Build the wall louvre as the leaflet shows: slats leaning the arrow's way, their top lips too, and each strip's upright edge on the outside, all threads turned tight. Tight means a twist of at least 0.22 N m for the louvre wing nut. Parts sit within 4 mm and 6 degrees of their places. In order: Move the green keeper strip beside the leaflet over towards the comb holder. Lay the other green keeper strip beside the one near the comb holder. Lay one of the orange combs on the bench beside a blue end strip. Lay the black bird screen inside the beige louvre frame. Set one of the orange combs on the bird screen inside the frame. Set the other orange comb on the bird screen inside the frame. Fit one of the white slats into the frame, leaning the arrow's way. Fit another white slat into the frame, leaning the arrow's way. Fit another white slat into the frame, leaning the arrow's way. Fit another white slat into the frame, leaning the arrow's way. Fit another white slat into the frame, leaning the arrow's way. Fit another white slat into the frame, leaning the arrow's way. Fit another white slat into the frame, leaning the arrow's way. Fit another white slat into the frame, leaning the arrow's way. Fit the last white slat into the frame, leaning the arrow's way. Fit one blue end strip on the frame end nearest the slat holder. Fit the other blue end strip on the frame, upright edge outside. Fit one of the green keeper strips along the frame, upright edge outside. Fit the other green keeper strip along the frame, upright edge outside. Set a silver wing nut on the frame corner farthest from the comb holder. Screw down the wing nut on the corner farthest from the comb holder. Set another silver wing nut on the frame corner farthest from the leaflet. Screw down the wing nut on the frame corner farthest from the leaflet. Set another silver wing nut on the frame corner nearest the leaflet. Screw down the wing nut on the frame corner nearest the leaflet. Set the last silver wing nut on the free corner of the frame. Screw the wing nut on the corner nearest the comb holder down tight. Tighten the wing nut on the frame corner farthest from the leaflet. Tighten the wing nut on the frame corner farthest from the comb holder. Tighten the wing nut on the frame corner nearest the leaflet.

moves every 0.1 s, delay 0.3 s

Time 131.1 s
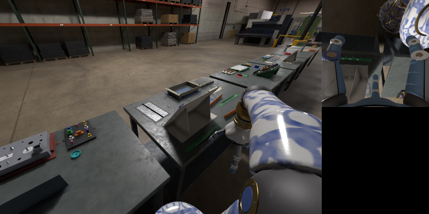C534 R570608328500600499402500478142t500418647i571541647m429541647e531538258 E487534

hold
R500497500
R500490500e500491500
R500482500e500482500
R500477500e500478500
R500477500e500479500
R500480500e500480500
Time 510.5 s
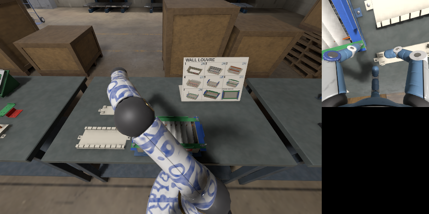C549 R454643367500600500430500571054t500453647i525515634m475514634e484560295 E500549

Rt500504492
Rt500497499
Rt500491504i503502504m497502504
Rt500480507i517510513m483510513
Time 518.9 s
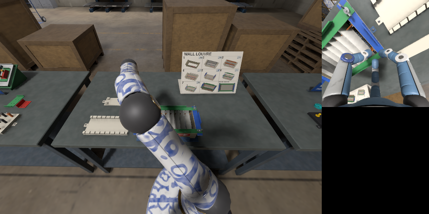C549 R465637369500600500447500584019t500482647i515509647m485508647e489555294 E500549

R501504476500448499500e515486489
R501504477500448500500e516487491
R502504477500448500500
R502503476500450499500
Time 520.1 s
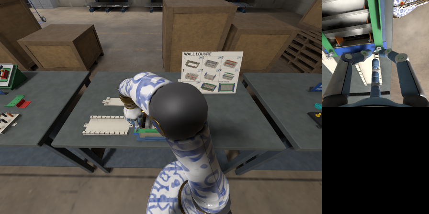C549 R466642343500600501440500420019t500482647i515509647m485509647e507541283 E500549

R500511500499498500500
R499523500499495500500e488507506
R499525501
R500520500500500500500
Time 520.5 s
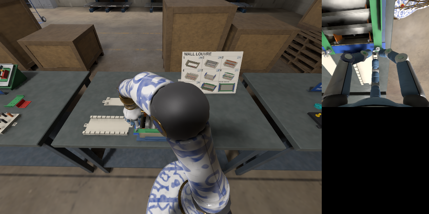C549 R466643343500600500443500418019t500482647i515509647m485509647e506541284 E500549

R501511499500504500500
R501503500500509500500
R501500499500520500500
R501500498500531500500
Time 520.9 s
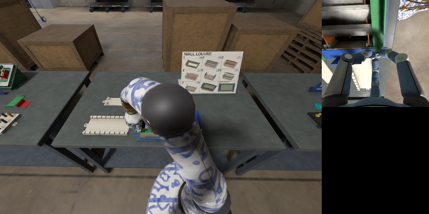C549 R466652343500600500444500417019t500482647i515509647m485509647e502544286 E500549

R502500498500536500500
R502499498500537500500
R502499497500538500500e493501492
R501500497499538500500m501497499
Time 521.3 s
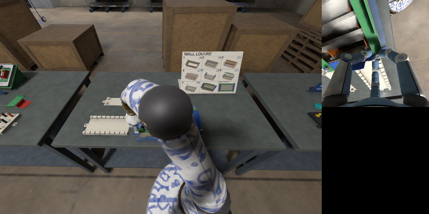C549 R467652343500600500416500446020t500482647i516508647m484510647e501544285 E500549

R500500497499538500500i499503499m501496498
R500500497500538500500m502495498
R500500497500537500500i498504500
R499500497499537500500i498505500m502494498e491503492
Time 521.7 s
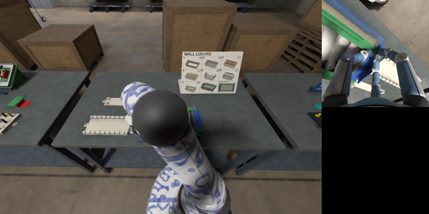C549 R467652341500600500400500508021t500482647i516506646m484512647e499544281 E500549

R499500498499536500500m503493498
R499499498500535500500i497506500m503491498
R499500498500533500500
R499500499500531500500i497508501m503489497
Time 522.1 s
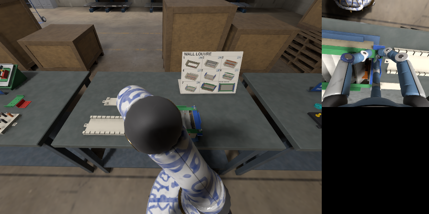C549 R467652340500600500415500553021t500482647i516505646m483513647e496545278 E500549

R499500499500530500500m504488497e491504493
R499500499500527500500m504487496
R499500499499516500500i497511501m505486496
R501500500499506500500
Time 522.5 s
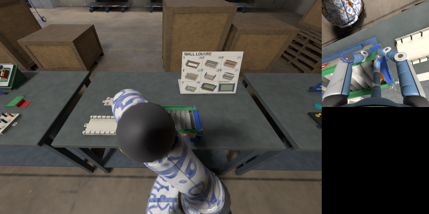C549 R466652339500600500453500588022t500482647i517502646m484515648e493546275 E500549

R501500500i498514502m506484496
Ri497515502m506483495
R501500500500499500500i497516502
R501500500500492500500i496517501m506482494
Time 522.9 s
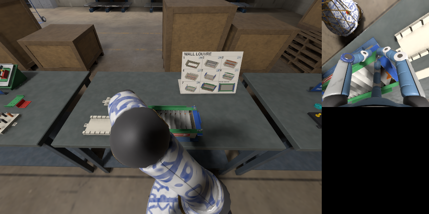C549 R466652339500600500461500592022t500482647i517502646m484516648e491547275 E500549

R501500501500485500500i496517501m507481494
R502500501500480500500i496518501m507480493
R502499501500477500500i495518500m507480493
R502499501500479500500i495519500m506480493e504498503
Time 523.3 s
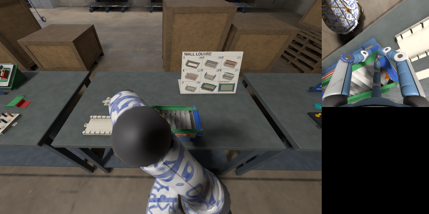C549 R466652339500600500450500587022t500482647i517504646m484514648e493546276 E500549

R502497501500482500500i494517499m507480492
R501492501500489500500i494516499
R503486501500496500500
R512481500500499501500i494513499
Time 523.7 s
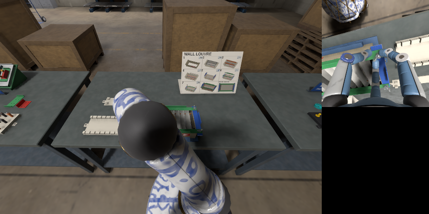C549 R467652340500600500425500566021t500482647i516510647m484509647e495545277 E500549

R525480500m507487493
R544488501500499500500i499496500m499507503
R557495501500497499500i502490500m495513506e532487496
R565497500500497499500i502490500m494513506e534488496
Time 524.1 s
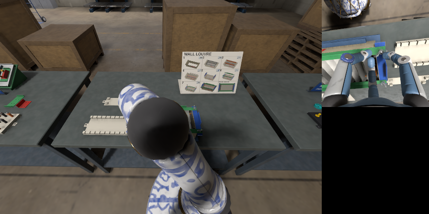C549 R472645340499600500421499562022t500482647i511523646m489492640e502541276 E500549

R567497500500497499500i503491500m497509503e536489496
R567498500500497499500e535491497
R567498500500497499500e533493497
R568498500500496499500
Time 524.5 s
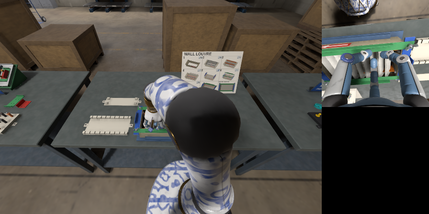C549 R499643340499600500419499558019t500482647i514512647m485506646e517536274 E500549

R568498500500496499500m500501500
R568498501500497498500
R566498501500497498500
R559498501500497498500
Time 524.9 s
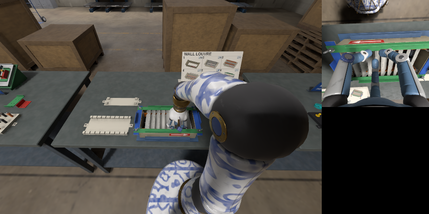C549 R528642340498600500415499553019t500482647i515509647m485508647e531533273 E500549

R550498501500498499500
R536499501500498499500
R522500500
R510500500
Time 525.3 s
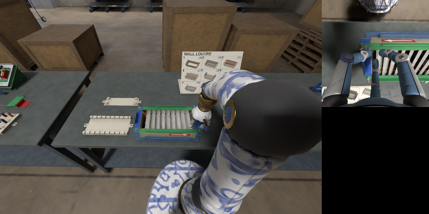C549 R553641340499600500413499550019t500482647i515509647m485509647e533533275 E500549

hold
hold
hold
R498511499500500499500e490502508
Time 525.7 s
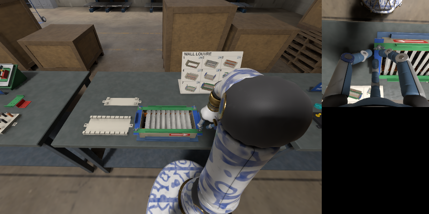C549 R559641339499600500413499549019t500482647i515509647m485509647e533534277 E500549

R497522497
R498524498500500499500
R500520499
R500512500500503500500
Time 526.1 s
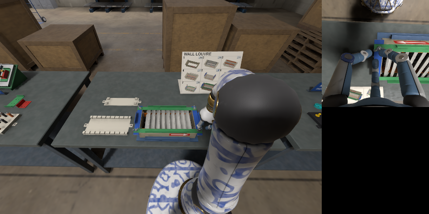C549 R558648339500600500413500549019t500482647i515509647m485509647e530535280 E500549

R499504500500509500500
R499500499501522500500
R498499497500535500500e489502500
R498500498500540500500
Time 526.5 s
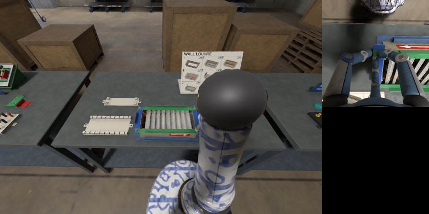C549 R558652339501600500418501558019t500482647i515509647m485509647e526536285 E500549

R497500499500542500500
R497500499500542500500e481505505
R497500499500543501500i498504500
R497500500500542501500e478509508
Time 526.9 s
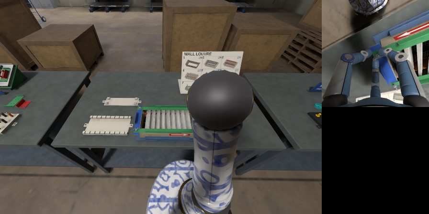C549 R557652338501600500458501591020t500482647i517506647m484510647e521537286 E500549

R497500500500542500500m502497499
R497500502500541500500i498506500m502496499
R497500502500539501500m502495499
R498500502500538501500e478514511
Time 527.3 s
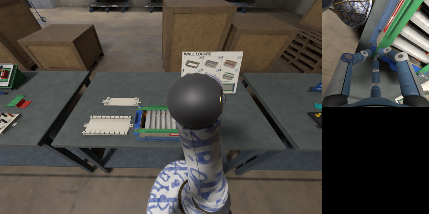C549 R555652337501600499521500598021t500482647i517504646m484512647e511541289 E500549

R498500502500536500500m503493498
R499501502500534500500i498509502m504492498
R499501502500530501500i498511502m504490497
R500500502500518501500i498513502m505489497
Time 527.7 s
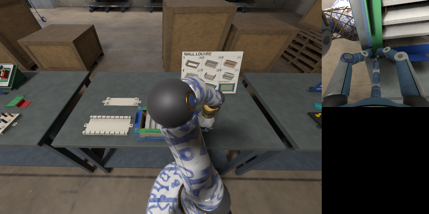C549 R554652338500600499575500567022t500482647i516501645m483514648e502547293 E500549

Ri498515502m505488496
R501501500500501500500i499517502m506487496
Ri499518502m507486495
Ri499519502m507485495
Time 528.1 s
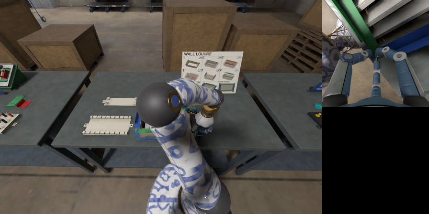C549 R554652339500600499587501549022t500482647i516500645m483515648e499550295 E500549

R500500500500499500500i498520502m507484495
R501500500500493500500i498521503m507483495
R502500500500486500500i498521502m508482494
R502500499500481500500i498522502m508481494e509494497
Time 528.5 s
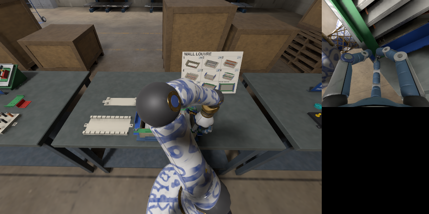C549 R554652339500600499587500549022t500482647i516502645m483515648e498550295 E500549

R502500499500478500500i498522501m508482493
R502500499500478500500i497523501m508483493
R502498499500480500500i497522501m509484493
R501492500500486500500i496521501
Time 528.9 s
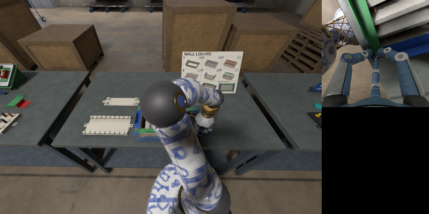C549 R554652338500600499571500571020t500482647i516506646m483510647e502547293 E500549

R501486502500493500500m509486493
R501481512500497500500i496518499
R502481524i494514498m508490493
R502488539500499500500i500492499m498508502e497513525
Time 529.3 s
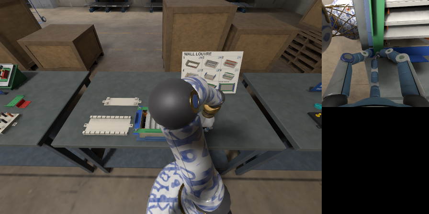C549 R554649338500600499554501584022t500482647i518514649m484503646e506544289 E500549

R501493552500499500500i501485500m494513506e498520538
R501496559500498500500i501486500m494512506e502523542
R502496560i502490500m496507503e506524541
R501497552e508523535
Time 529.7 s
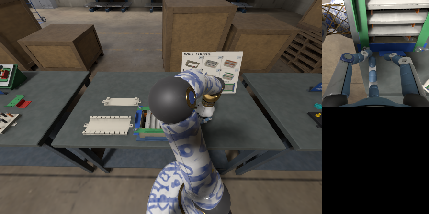C549 R555643354500600499553501585019t500482647i513519647m489502644e505549299 E500549

R501498543501499500500e509519527
R501498530e508513519
R501498519501499501500e505508511
R500499509
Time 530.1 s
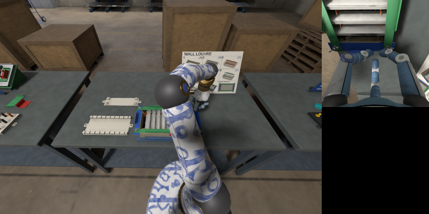C549 R556642378501600498552501586019t500482647i515510647m485509647e508559315 E500549

R500500503501499500500
hold
R500499499
hold
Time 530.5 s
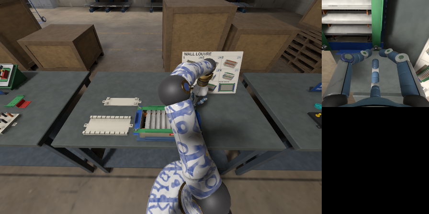C549 R556642382500600499551501586019t500482647i515509647m485509647e509561318 E500549

hold
R500511497501499500500
R499522494
R499524496
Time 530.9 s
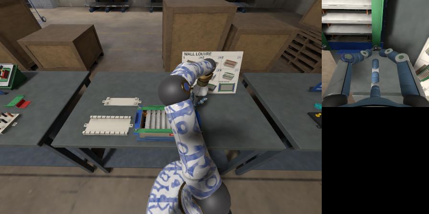C549 R556641382500600499551501586019t500482647i515509647m485509647e509561318 E500549

R500521499
R500512500500503500500
R499504500500509500500
R499500501500522500500e492508503
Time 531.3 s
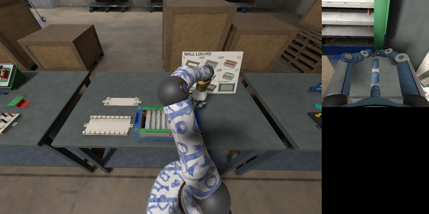C549 R556651380500600500550500587019t500482647i515509647m485509647e509563319 E500549

R498500502500534500500
R498500502500540500500
R499499502500542500500e490512505
R499500503500542501500i499502500
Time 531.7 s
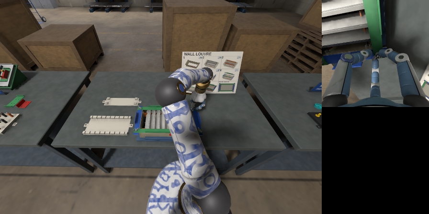C549 R555652381500600500574500567019t500482647i516509647m485509647e506566321 E500549

R499500504500543500500i498502499m500498500
R501500503500543500500i498503499m501497499e492514505
R501500503500542500500
R501500503500540500500i498505500m502496499
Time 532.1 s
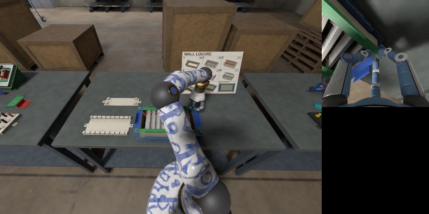C549 R554652382500600500600500509020t500482647i516506647m484511647e502571323 E500549

R501500502500539500500m502495499e495512505
R502500502500538500500i498507501m503493499
R502500502500537500500m503492498
R502500501501534500500m503491497e497510504
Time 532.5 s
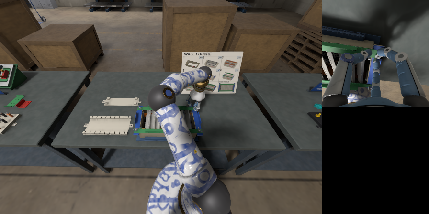C549 R555652383500600500587500451021t500482647i517504646m483513648e500577325 E500549

R502500501501530500500i498509501m504490497
R501500500500519500500i497512501m504489497
R501500500i497514501m505487496
Ri496515501
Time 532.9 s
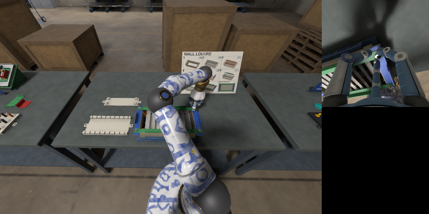C549 R556652384500600500549500413022t500482647i517502646m484516648e499581327 E500549

Ri496516501m506486496
R500500499500499500500t500497500i499519501m503486495
R500500499500493500500t500492500i505523501m498488496
R499500499501487500500t500487500i512525500m491492496
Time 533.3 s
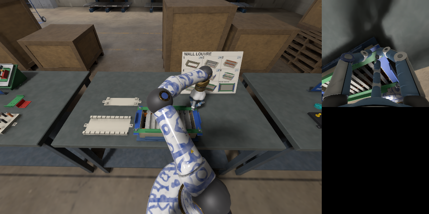C549 R556652384500600500548500412022t500482647i516502646m484515648e499581327 E500549

R499499498501482500500t500484500i519530500m484495497
R499499497500479500500t500483500i524533498m478498497e500496498
R499499499500479500500i515509499m482505499
R499498499500481500500i504494501m492510502
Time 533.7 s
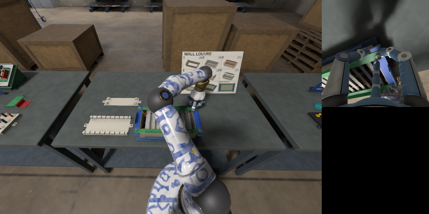C549 R555652384500600500563500422045t500469647i526522646m476510645e499579326 E500549

R500493499500487500500i498489502m499509503
R499487499500494500500i497490501m502506502
R499478498500498500500t500499500m502503501
R499469494
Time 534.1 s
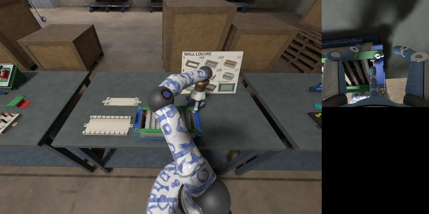C549 R555651383500600500582500442073t500458647i539528646m461519646e500577325 E500549

R499460489e499484487
R498455484e498482484
R497457483e498481483
R498462484e500482485
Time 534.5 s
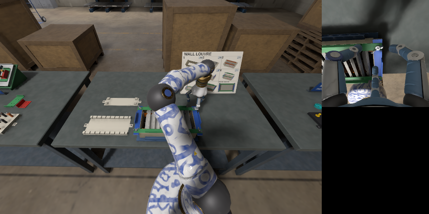C549 R555638381500600501583500444070t500457647i537522646m463521646e500570321 E500549

R499472488e501488489
R499482493
R500492497
hold
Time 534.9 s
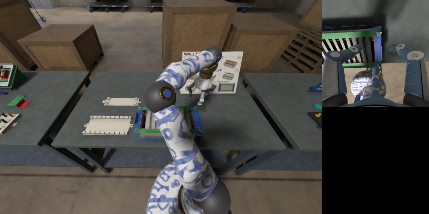C549 R553622374500600501583501444070t500457647i537522646m463521646e499563314 E500549

R500500500
hold
hold
hold
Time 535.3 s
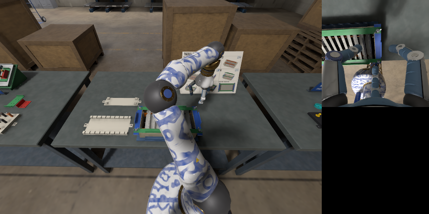C549 R553619373500600500583500444070t500457647i537522646m463521646e499562313 E500549

hold
hold
hold
hold
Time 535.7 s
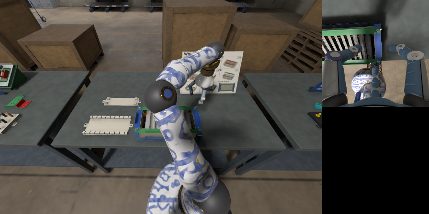C549 R553619373500600500583500444070t500457647i537522646m463521646e499562313 E500549

hold
hold
hold
hold
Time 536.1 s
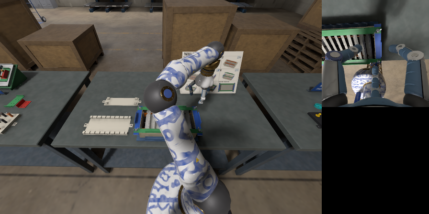C549 R553619373500600500583500444070t500457647i537522646m463521646e499562313 E500549

done
